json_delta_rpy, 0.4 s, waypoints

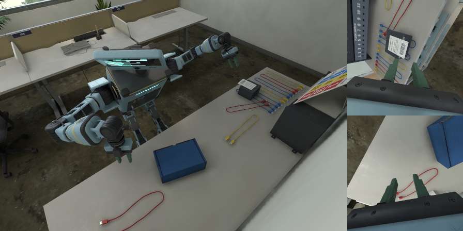R 531 -331 170, 16 -6 -99, 57 82 4, 40. L 323 660 178, 61 9 -79, -78 -12 -62, 34. Base. Camera 998 -352 912, -56 37 -74, 58 81 -4

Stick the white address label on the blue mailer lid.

{"right": {"position": {"x": 0.1, "y": -0.1, "z": -0.1}}, "left": {"position": {"x": 30.8, "y": 6.3, "z": -81.0}, "rotation": {"roll": 3.9, "pitch": -22.8, "yaw": -1.3}}, "base": {"forward": -0.1, "left": -0.1, "turn_left": 0.0}}
